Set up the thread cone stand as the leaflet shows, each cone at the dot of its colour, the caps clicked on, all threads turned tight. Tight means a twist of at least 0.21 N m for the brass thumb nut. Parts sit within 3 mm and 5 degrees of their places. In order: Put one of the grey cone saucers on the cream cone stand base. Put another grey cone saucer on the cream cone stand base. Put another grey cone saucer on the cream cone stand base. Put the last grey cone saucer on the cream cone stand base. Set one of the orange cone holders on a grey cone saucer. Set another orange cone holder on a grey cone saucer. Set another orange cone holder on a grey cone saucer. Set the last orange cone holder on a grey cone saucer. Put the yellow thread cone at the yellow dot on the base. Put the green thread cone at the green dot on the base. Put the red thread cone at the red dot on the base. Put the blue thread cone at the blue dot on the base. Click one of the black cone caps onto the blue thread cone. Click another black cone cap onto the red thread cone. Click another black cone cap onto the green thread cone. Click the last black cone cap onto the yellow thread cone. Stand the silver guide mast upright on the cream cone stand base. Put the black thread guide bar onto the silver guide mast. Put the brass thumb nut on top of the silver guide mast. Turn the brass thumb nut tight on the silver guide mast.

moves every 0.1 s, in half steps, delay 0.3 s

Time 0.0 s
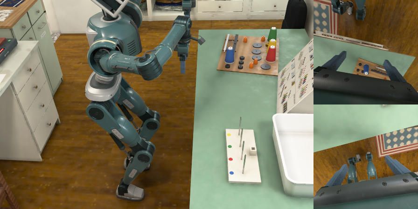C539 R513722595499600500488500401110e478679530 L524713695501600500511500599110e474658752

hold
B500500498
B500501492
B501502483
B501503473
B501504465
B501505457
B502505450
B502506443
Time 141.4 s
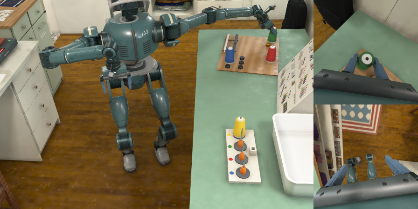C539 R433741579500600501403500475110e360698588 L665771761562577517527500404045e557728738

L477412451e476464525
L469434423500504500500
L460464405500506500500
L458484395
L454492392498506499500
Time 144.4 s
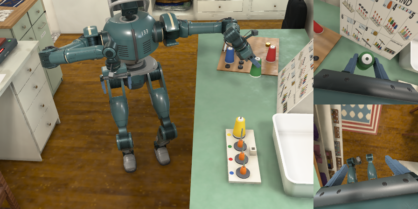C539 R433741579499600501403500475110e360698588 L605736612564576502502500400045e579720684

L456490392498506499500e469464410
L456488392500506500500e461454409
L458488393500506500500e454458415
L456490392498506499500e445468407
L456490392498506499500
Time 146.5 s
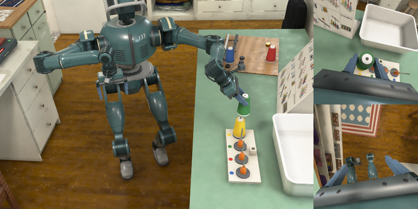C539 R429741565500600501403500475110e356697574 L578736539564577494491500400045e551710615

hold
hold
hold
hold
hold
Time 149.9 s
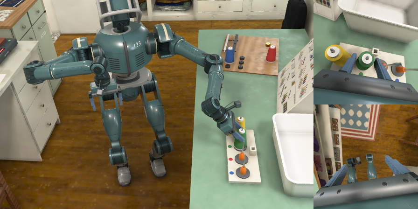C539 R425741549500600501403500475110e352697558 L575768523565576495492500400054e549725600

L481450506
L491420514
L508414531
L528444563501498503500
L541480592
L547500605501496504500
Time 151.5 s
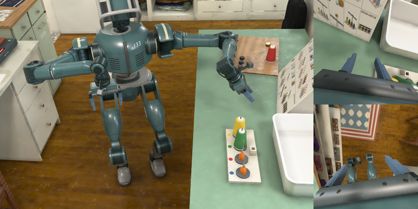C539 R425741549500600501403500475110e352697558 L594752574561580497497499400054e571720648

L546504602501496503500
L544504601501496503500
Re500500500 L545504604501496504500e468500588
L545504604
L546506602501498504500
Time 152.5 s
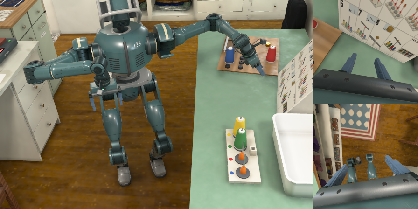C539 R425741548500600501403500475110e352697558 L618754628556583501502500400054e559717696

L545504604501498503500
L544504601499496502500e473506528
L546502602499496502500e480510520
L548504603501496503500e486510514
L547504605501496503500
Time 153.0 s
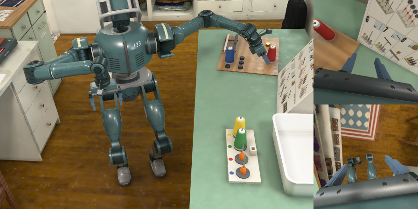C539 R425741549500600501403500475110e352697558 L630755655554584502505500400054e549717708

L546502602
L546500602499498502500
L548502603501496503500
L542508590501496503500
L530516564e512512485
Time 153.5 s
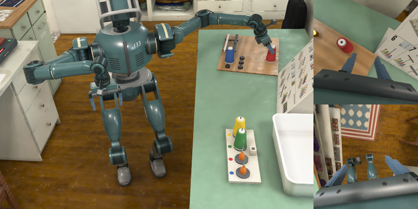C539 R425741549500600501403500475110e352697558 L641756683552586504508500400054e546719712

L517520536
hold
L501504503
hold
hold
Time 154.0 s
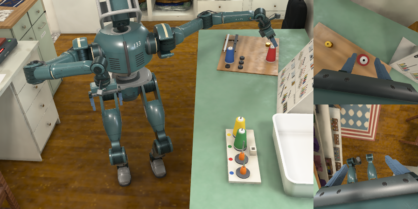C539 R425741549500600501403500475110e352697558 L650759703550587505510500401054e549720709

L499516497500500500508
L498532499
L498544499
L498546499
L498542499
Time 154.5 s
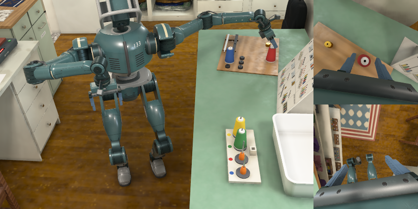C539 R425741548500600501403500475110e352697558 L650762703550586505510500401061e549721709

L500534500
L499520502
L500506500
hold
hold
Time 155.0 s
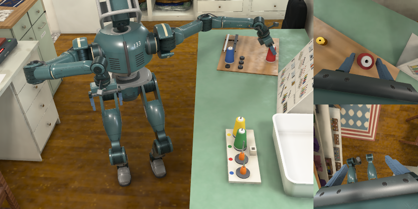C539 R425741549500600501403500475110e352697558 L650772703550586505510500401062e548724709

L500500500500500500477
hold
hold
hold
hold
hold
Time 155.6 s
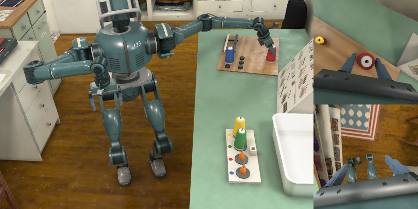C539 R425741549500600501403500475110e352697558 L650773703550586505510500401051e548724709

L496492494
L490478481e493500506
L480470455500502500500
L470472425
L460476405500504500500
L456478399
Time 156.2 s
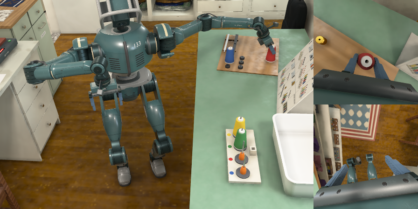C539 R425741549500600501403500475110e352697558 L649771701550587505510500401044e548724710

L455478401499504502500e503494497
L456478399499504502500
L457478401
L456480399500504500500
L456478399e523496477
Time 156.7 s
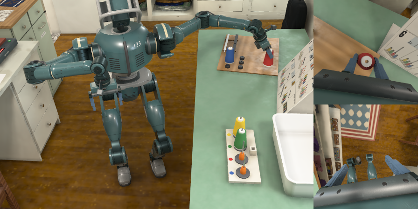C539 R425741549500600501403500475110e352697558 L639764678550586504507500400044e546721711

L456478399500504500500
L458478399500504500500
L458478399500504500500
L457478401500504500500
L456478399499504502500e539502446
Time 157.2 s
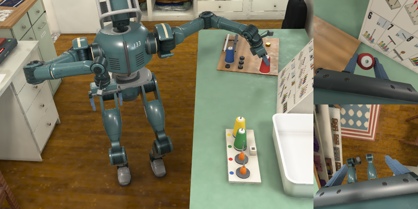C539 R425741549499600501403500475110e352697558 L628758652550586503505500400044e551719706

L457478401499504502500e538502437
L458476399500504500500e540504432
L457478401
L456476399498504499500
L458478399500504500500
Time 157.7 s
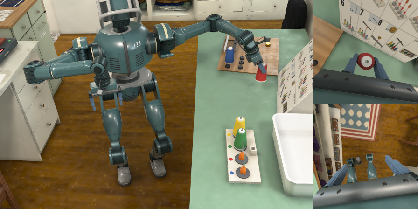C539 R425741549500600501403500475110e352697558 L617753625550587501501500400044e561718692

L458476399500504500500
L456478399500504500500
L458478399
L458476399499504497500
L458476399
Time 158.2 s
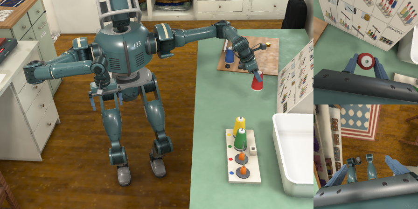C539 R425741549499600501403500475110e352697558 L606747598550587499498500400044e570718671

L456476399500504500500
L458476399500504500500e485482401
L457476401e478480403
L457476401498504499500
L462482412
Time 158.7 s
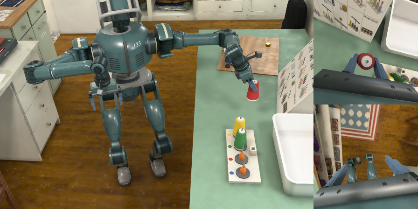C539 R425741549499600501403500475110e352697558 L594741572550587498495500400044e571717644

L473488435
L484494462499502497500
hold
L499500497
L500500500
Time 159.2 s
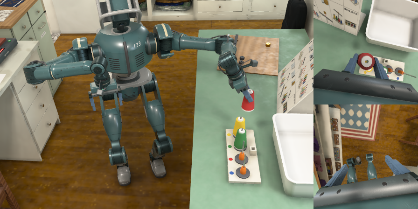C539 R425741548500600501403500475110e352697558 L584736548549587496493500400044e564713621

hold
B503498500
B513493500
B526486500
L499502496502500501500 B539479500
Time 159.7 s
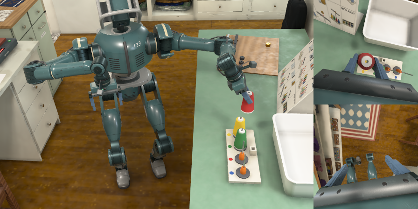C539 R425741548500600501403500475110e352697558 L584736546550586495492500400044e563713619

B547474500
B552472500
B552472500
B548474500
B540478500
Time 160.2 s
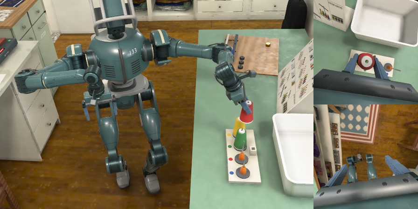C539 R420741529500600501403500475110e348697542 L579736527550587496492500400044e558713603

B528485500
B515492500
hold
hold
hold
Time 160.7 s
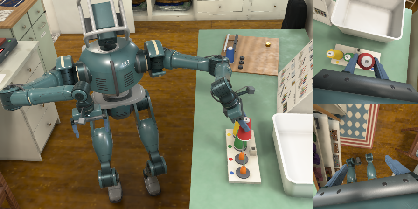C539 R414741506500600501403500475110e341697516 L573736503550587496492500400044e552713577

hold
hold
hold
L500500500
L500508500
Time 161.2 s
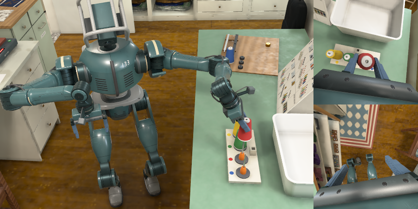C539 R414741506500600501403500475110e341697515 L573736504550587496492500400044e552713576

L497518501
L499522502
L499526502
L499536502
L500552500
L500570500
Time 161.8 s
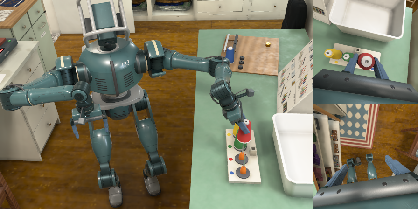C539 R414741506500600501403500475110e341697515 L573739504550587496492500400044e552714577

L500584500
L500578500
L500562500
L497546501
L497536501
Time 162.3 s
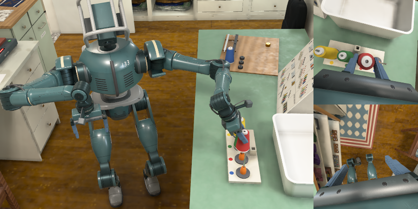C539 R414741506500600501403500475110e341697515 L573755504550586496492500400044e553720579

L500530500
L498528499
L498514499
L498504499
hold
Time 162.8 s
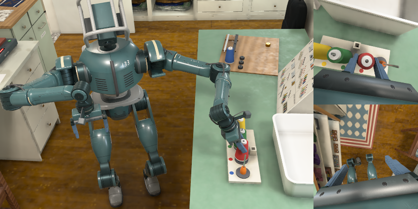C539 R414741506500600501403500475110e341697515 L573767504550586496492500400044e554725580

hold
L498500499499500502510
L498500499499500502509
hold
hold
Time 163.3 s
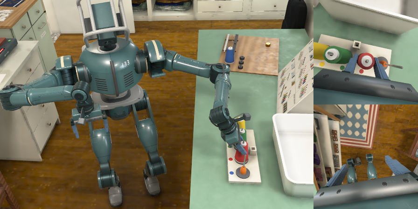C539 R414741506500600501403500475110e341697515 L573769504550586496492500400045e554725580

L495490502
L484470503
L481440506
L491412514
L505418540
L515448576502502501500
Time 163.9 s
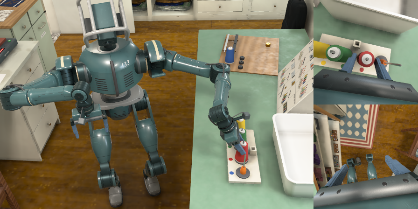C539 R414741506500600501403500475110e341697515 L571766504550587496492500400053e554725580

L522480602
L523494611500504500500
L521500610
L521500612502502501500
L521500610502502501500
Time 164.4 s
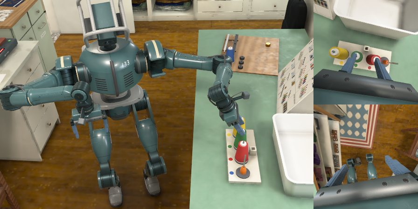C539 R414741506500600501403500475110e341697515 L572751518550587495491500400053e558720592

L521500610
L523500613499502502500
L521498610499502502500e471492619
L521498612502502501500e461498613
L519498611502502501500e451502610
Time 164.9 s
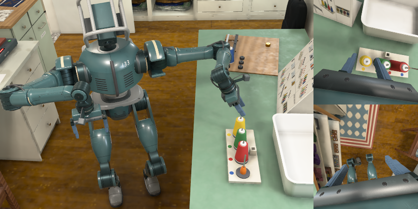C539 R414741506500600501403500475110e341697515 L578750547550586494488500401053e560718623

L518498609500504500500e441506608
L516498608
L514500612500502500500
L514498612501502503500
L513496611e420516573
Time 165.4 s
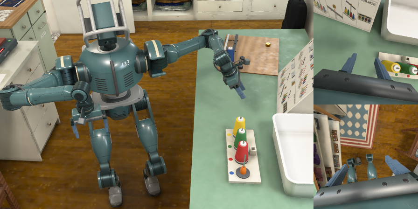C539 R414741506500600501403500475110e341697515 L583749577550586492485500401053e548718653

L513498611500502500500e414520566
L511498610e416522554
L510498612500502500500e417520546
L507498603500502500500e434550529
L508494584501504498500e471600498
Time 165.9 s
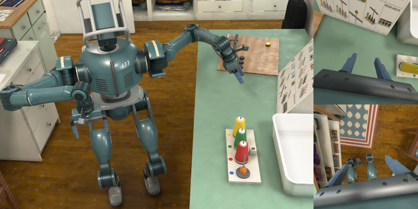C539 R414741506500600501403500475110e341698515 L586749606549587491483500401053e527721675

L508496571e501636468
L507496575e515638448
L504494593503500499500e518616439
L503494608503502499500e516586444
L501498613502502501500e513552460
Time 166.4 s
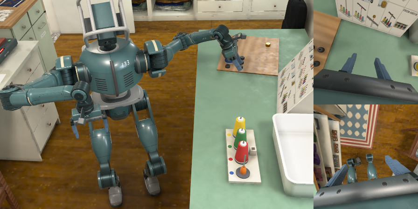C539 R414741506500600501403500475110e341697515 L588748632549586490481499402053e514741679

L503496614502502501500e506520483
L505496615e499498502
L502494616e496486511
L499496614502502501500e494480517
L499496614e494472521
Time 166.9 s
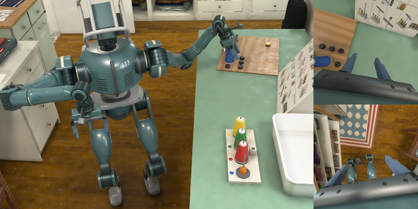C539 R414741506500600501403500475110e341697515 L588748658549586489479499402053e516760668

L500496615503502499500e492462527
L502504611503502499500e493464525
L502530599e498482512
L503550573e501502498
L505556540e503520486
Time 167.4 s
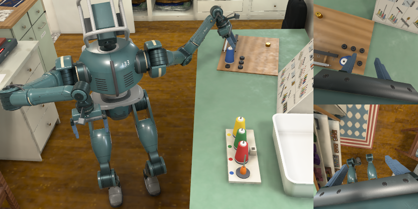C539 R414741506500600501403500475110e341697515 L588748688548587487476499403053e515755673

L503546516e506526483
L501524503
hold
hold
hold
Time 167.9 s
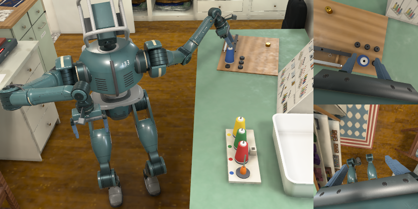C539 R414741506500600501403500475110e341697515 L588760704549586487476500403053e515756672

hold
hold
L501498503
hold
L501500503
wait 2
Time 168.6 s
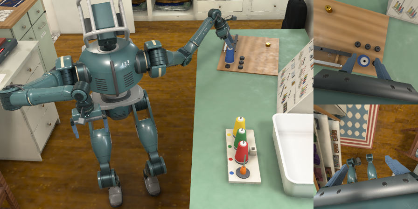C539 R414741506500600501403500475110e341697515 L588760704549587488476500403053e515756672

L500516500500502500509e503510491
L498534499e504522482
L499548502e506530477
L499550502e507530475
L500544500e506526477
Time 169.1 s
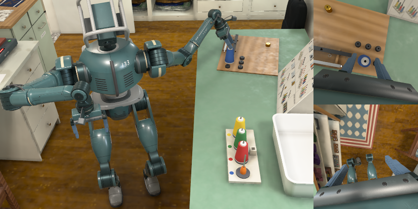C539 R414741506500600501403500475110e341697515 L588762705549587487475500403058e515757671

L500534500e504520482
L500520500e502512490
hold
L500500500
hold
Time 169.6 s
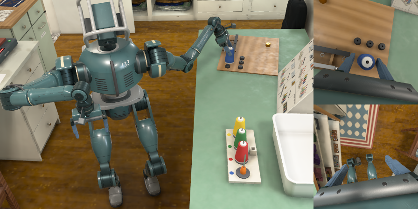C539 R414741506500600501403500475110e341697515 L588774705548587487475500403062e516764665

L500500500500500500477
hold
hold
hold
hold
hold
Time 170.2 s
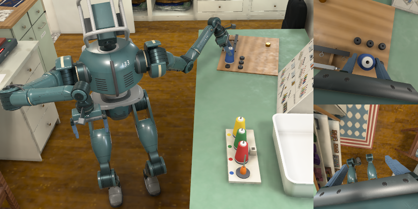C539 R414741506500600501403500475110e341697515 L588774705548587487475500403047e517764665

L500498500
L499478497
L499450491
L499422474
L498412454
L502430426e509494499
L506458402500498500500e492508499
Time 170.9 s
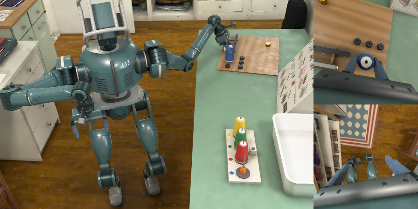C539 R414741506500600501403500475110e341697515 L588769704548587487475500403044e517762666

L507480388e482516498
L508486386498498499500e489514496
L508488386e498512493
L506490385497498501500e505506493
L504490384497498501500e509502493
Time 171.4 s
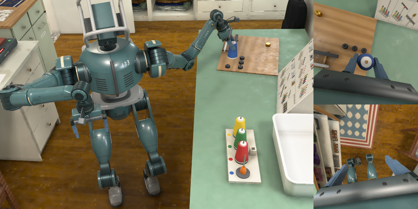C539 R414741506500600501403500475110e341697515 L589754684549587489476501403044e517762666

L504488384498498499500e516496491
L506488385498498499500e520486499
L508488386e519466513
L506488385500498500500e520450522
L503488386500498500500e526436522
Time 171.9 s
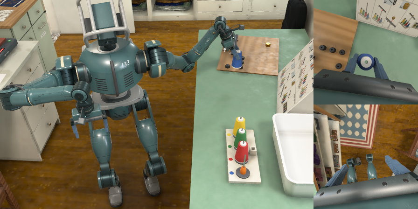C539 R414741506500600501403500475110e341697515 L590751654549587490479500402044e519763665

L501488386497498501500e534426519
L500490385497498501500e543416510
L497488386e549412499
L497488386500498500500e557408485
L494488387e562420465
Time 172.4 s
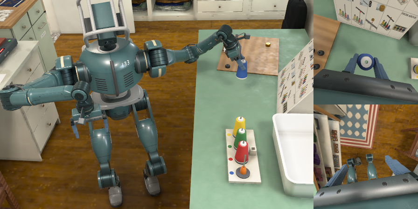C539 R414741506500600501403500475110e341697515 L592747625549587491481501402044e525749669

L493488387498498499500e565446445
L490488388498496499500e567462427
L489486390e566470420
L487486389500498500500
L486486388500498500500
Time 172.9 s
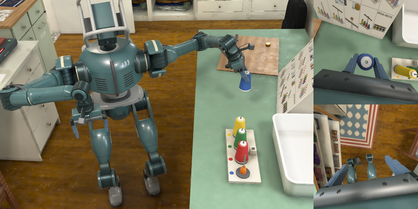C539 R414741506500600501403500475110e341697515 L591744594549587492483500401044e541729662

L484484388
L481488389500498500500
L480488391
L479488390498498499500e518474394
L478486392499496497500e510470397
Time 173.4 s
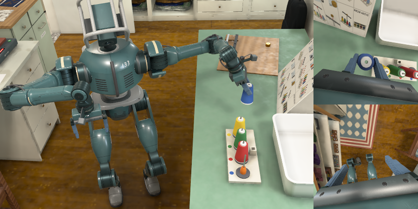C539 R414741506500600501403500475110e341698515 L588741565549587493485500401044e556721638

L476484391e502468394
L477486389
L477486389500498500500
L477488389
L475486389498498499500
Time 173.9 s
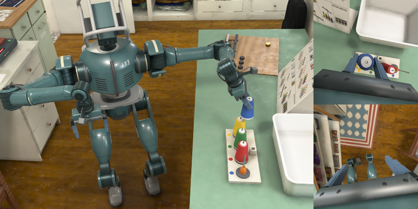C539 R414741506499600501403500475110e341697515 L582737536550587494488500401044e560713609

L475486389498498499500
L476486391499498497500
L476492391499498497500
L480500399
L487522431
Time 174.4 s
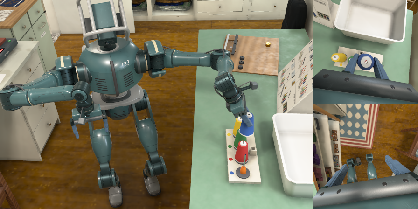C539 R414741506499600501403500475110e341697515 L576734506549587496491500400044e553708580

L496538469498500499500
L503532492
hold
hold
hold
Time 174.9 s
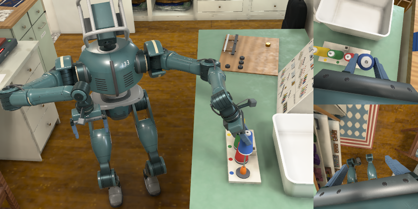C539 R414741506500600501403500475110e341697515 L571738486550586496492500400044e541707561

L501506498
L499514496
L497534497
L498552499
L502572501
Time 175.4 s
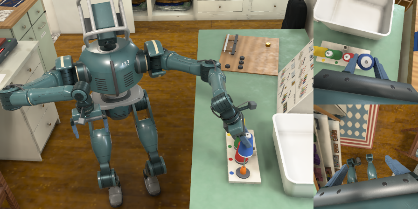C539 R414741506500600501403500475110e341697515 L571740485550587496492500400044e541708561

L502582501
L500578500
L498562499
L498546499
L500536500
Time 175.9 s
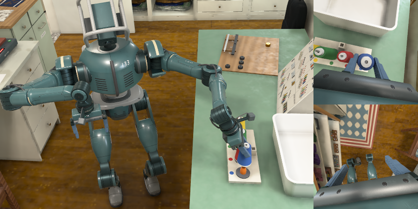C539 R414741506500600501403500475110e341697515 L571754485550586496492500400044e542715562

L500530500
L498526499e501502498
L498516499
L498504499
L498500499499500502500
